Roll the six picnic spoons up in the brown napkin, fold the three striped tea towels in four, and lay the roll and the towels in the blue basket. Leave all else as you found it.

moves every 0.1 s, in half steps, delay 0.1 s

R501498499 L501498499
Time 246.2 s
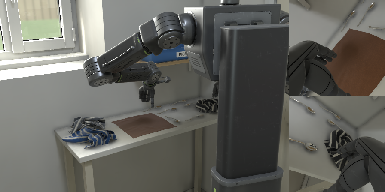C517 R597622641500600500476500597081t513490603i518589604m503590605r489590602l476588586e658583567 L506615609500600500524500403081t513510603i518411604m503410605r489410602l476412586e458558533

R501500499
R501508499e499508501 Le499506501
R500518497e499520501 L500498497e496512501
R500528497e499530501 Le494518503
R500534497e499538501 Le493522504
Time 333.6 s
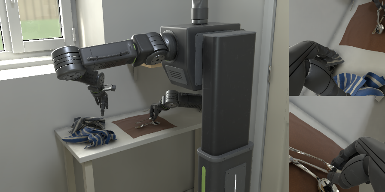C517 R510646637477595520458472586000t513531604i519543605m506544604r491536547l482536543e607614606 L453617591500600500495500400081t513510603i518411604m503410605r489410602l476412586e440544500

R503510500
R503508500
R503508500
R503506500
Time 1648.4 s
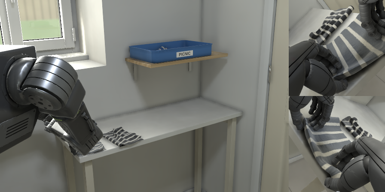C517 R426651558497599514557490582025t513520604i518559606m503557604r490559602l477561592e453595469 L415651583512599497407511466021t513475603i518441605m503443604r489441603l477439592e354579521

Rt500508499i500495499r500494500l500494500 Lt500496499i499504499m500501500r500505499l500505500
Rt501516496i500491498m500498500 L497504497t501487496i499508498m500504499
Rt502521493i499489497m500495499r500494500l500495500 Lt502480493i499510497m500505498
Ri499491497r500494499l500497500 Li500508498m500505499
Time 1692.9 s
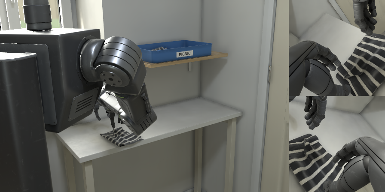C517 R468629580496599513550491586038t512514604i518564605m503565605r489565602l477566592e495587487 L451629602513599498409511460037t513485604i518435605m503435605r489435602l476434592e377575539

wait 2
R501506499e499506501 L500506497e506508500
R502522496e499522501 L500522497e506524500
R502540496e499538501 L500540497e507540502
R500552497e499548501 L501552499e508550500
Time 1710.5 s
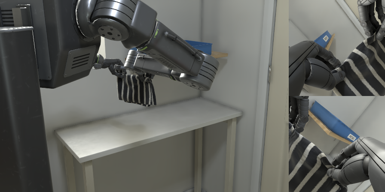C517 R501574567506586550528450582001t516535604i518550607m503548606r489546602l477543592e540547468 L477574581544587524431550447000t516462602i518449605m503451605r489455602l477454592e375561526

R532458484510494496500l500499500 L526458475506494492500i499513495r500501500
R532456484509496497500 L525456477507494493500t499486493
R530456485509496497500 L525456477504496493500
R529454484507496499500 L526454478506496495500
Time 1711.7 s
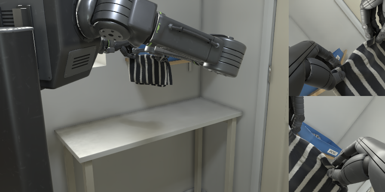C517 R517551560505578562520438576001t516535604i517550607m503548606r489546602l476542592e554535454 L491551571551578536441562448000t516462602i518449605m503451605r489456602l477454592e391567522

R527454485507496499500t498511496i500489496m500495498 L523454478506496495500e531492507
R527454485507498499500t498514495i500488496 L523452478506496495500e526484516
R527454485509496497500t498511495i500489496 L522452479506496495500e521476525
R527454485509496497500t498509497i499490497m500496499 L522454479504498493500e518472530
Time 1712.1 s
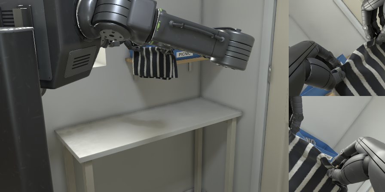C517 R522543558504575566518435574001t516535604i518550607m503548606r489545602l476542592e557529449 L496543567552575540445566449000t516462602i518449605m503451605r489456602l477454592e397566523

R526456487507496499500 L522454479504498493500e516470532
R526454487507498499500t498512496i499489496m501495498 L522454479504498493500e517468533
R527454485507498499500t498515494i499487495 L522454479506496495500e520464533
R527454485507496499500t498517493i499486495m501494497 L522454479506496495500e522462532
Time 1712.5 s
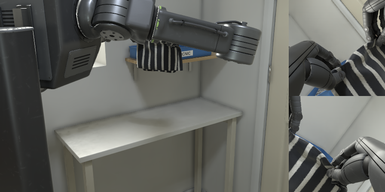C517 R527536556504572569515431571001t516535604i518549607m503547606r489545602l477542592e559525444 L500535564554572542448569450000t516462602i518449605m503451605r489456602l477454592e400561528

R527454485509496497500t499519491i498485494m500493496r501498499 L523454478506496495500e525462529
R527454485509496497500t499521490i498483493 L522454479
R527454485 L522456479504498496500
R527454485507498499500 L522456479506498495500
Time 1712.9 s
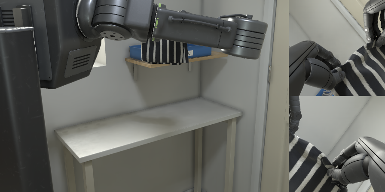C517 R532528554503569572513428568000t516536604i517550607m503547606r490545602l477542592e561521439 L505527561555569546451572451000t516462602i518449605m503452605r489456602l477454592e404555533

R523458486507498499500 L519460482506496495500
R516472491 L510472488
R506486495m501493497
L497494497
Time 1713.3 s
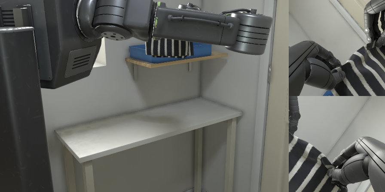C517 R536522552502566575512426566000t516536604i517550607m503547606r490545602l477542592e562517435 L509521559556567549454574452000t516462602i518449606m503452605r489456602l477454592e411553533

L494498500
hold
hold
hold
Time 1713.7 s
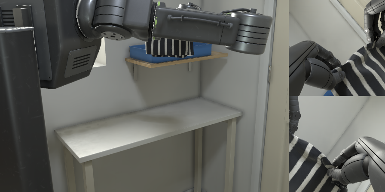C517 R536521552502566575512426566000t516536604i517550607m503547606r490545602l477542592e562517435 L509521559556567549454574452000t516462602i518449605m503452605r489456602l477454592e411552533

Re497518503
Re493540504
Re487562507
Re480576511
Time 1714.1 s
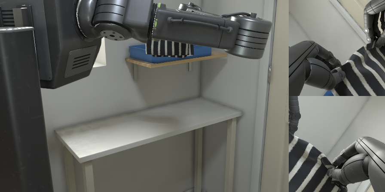C517 R536521552502566575512426566000t516536604i517550607m503547606r490545602l477542592e561522435 L509521558556567549454574452000t516462602i518449605m503452605r489456602l477454592e411552533

Re473586515
Re466592519
Re458598526
Re447604534
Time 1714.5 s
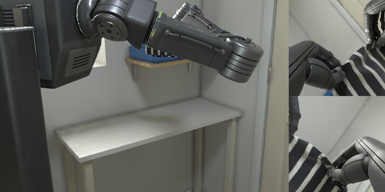C517 R536521552502567575512426566000t516536604i517550607m503547606r490545602l477542592e557533437 L509521559556567549454574452000t516462602i518449605m503452605r489456602l477454592e411552533

Re435606542
Re421606550
Re406602561
Re393594571
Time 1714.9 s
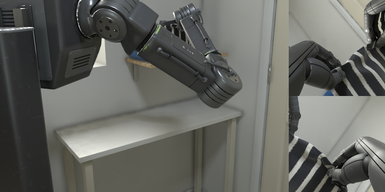C517 R536522552501567575512426566000t516536604i517550607m503547606r490545602l477542592e547551443 L509521559556567549454574452000t516462602i518449605m503452605r489456602l477454592e411552533

Re406572564
hold
R499500499
hold
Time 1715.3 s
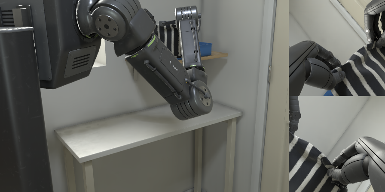C517 R536522552502566575512426566000t516536604i517550607m503547606r490545602l477542592e532564452 L509521559556567549454574452000t516462602i518449605m503452605r489456602l477454592e411552533

hold
hold
hold
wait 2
R494496500500500497500 L496500498499502499500
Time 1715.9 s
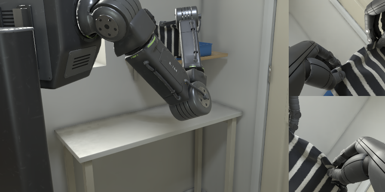C517 R536522552502566575512426566000t516536604i517550607m503547606r490545602l477542592e531564453 L509521559556567549454574452000t516462602i518449605m503452605r489456602l477454592e411552533

R494494500500502497500 L499502499
R493494498
hold
Rt499515494i500486495m500495497r500499500
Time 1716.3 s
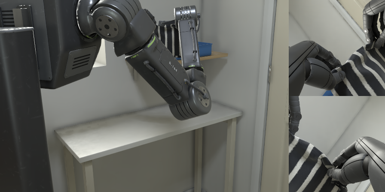C517 R536521552503567575512426566000t516536604i516550607m503547606r490545602l477542592e531564453 L510522559557567548454574452000t516462602i518449605m503452605r489456602l477454592e411553533

Rt498509496i501489496m500496498r499500500
hold
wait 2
R494498500r501499500 L494498497
R493498498i499491497
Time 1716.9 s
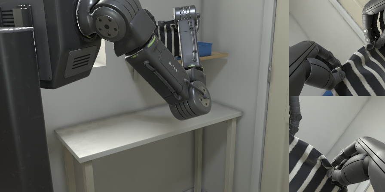C517 R536521552503566575512426566001t516534604i518549606m503547606r489545602l477542592e531564453 L509522559557567548454574452000t516462602i518449605m503452605r489456602l477454592e411553533

hold
hold
L496498498
hold
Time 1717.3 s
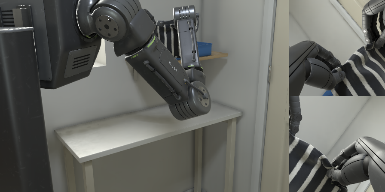C517 R535521552503566575512426566001t516534604i518549606m503547606r490545602l477542592e531564453 L509522558557567548454574452000t516462602i518449605m503452605r489456602l477454592e411553533

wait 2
B501499501
B503495504
B506490508
B510484512
B514479515
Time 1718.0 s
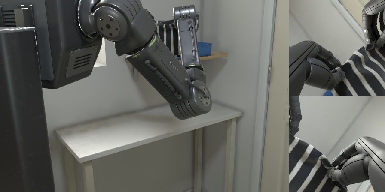C517 R535521553503566575511426566001t516534604i518549606m503547606r490545602l477542592e533564455 L509521560557567549454574451000t516462602i518449605m503452605r489456602l477454592e412553533

B518474519
B521469524
B524465528
B527460531
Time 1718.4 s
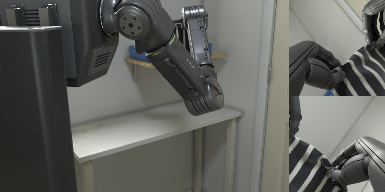C517 R542521562498567575507426566001t516534604i518549606m503547606r490545602l477542592e544564463 L515521566554567552457574449000t516462602i518450605m503452605r489456602l477454592e419553534

B530456533
B532453537
B534450539
B537447542
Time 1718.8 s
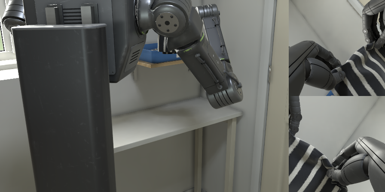C517 R551521576491566574501426567001t516534604i518549606m503547606r490545602l477542592e563564478 L524521578548567557462574445000t516462602i518450605m503452605r489456602l477454592e432553537

B539444543
B541442545
B542441547
B543440548
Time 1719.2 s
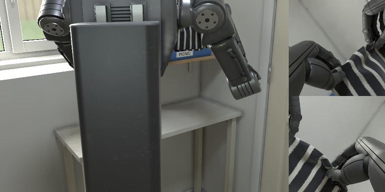C517 R560521596482566572492426566001t516534604i518549606m503547606r490545602l477542592e585564501 L534521595541567562469574440000t516462602i518450605m503452605r489456602l477454592e447553542

B543439548
B543438548
B543438548
B543439548
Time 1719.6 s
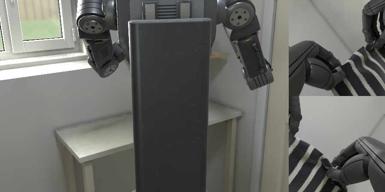C517 R568521623470566569482426564001t516534604i518549606m503547606r490545602l477542592e610564536 L542522618530567568479574436000t516462602i518450605m503452605r489456602l477454592e467553553

B542440547
B541442545
B539444544
B538446542
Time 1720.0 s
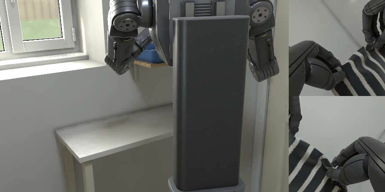C517 R572521644462567564474426562001t516534604i518549606m503547606r490545602l477542592e621564559 L546522636522567571487574434000t516462602i518450605m503452605r489456602l477454592e477553561

B535449540
B533452537
B530456535
B528459532
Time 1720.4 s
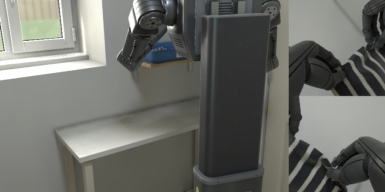C517 R572521665455567559467426558001t516534604i518549606m503547606r490545602l477542592e632564586 L548522654513567573495574433000t516462602i518450605m503452605r489456602l477454592e489553571

B525463528
B522468524
B518473521
B514478517
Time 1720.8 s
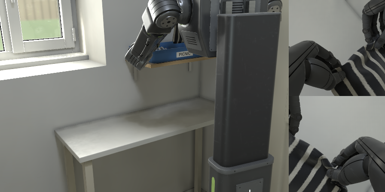C517 R571522680450567555462426555001t516534604i518549606m503547606r490545602l477542592e637564607 L548522667507567574501574433000t516462602i518450605m503452605r489456602l477454592e496553579

R496496493 L496498493 B511483513
B508488509
B504494505
hold
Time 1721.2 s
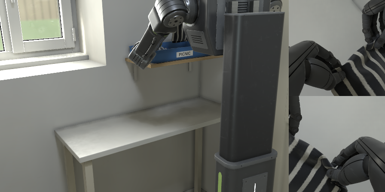C517 R570521687448566553460426554001t516534604i518549606m503547606r490545602l477542592e639564617 L548522673504567574504574433000t516462602i518450605m503452605r489456602l477454592e499553583

hold
hold
hold
hold
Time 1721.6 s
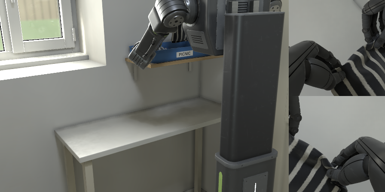C517 R570521687448566553460426553001t516534604i518549606m503547606r490545602l477542592e639564617 L547522672504567574504574433000t516462602i518450605m503452605r489456602l477454592e499553583

hold
hold
hold
hold
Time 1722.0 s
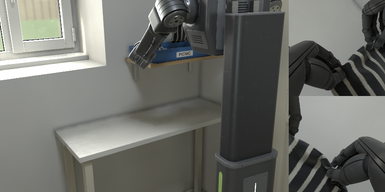C517 R570521688448567553460426553001t516534604i518549606m503547606r490545602l477542592e639564617 L548522673504567574504574433000t516462602i518450605m503452605r489456602l477454592e499553583

hold
hold
hold
hold
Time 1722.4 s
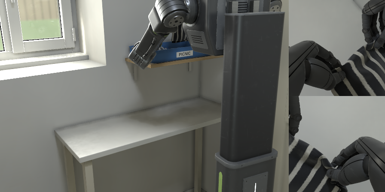C517 R570521688448566553460426553001t516534604i518549606m503547606r490545602l477542592e639564617 L547522673504567574504574433000t516462602i518450605m503452605r489456602l477454592e499553583

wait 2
R502508496499500499500 L502508496497500500500
R504518493497500497500 L504518496
R507528493 L507526496494502500500
R509530495494502497500 L509528495
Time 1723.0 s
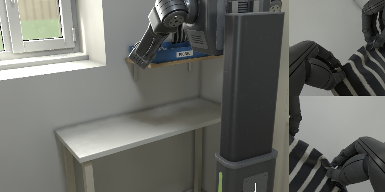C517 R570523687448567553459426554001t516534604i518549606m503547606r490545602l477542592e640565617 L548523673504568574504574432000t516462602i518450605m503452605r489456602l477454592e500553583

R509530495 L507530493494502500500
R507530493494502497500 L506530495494500500500
R506528495496502496500 L506528497494500500500
R506528497496500496500 L506526500494502500500
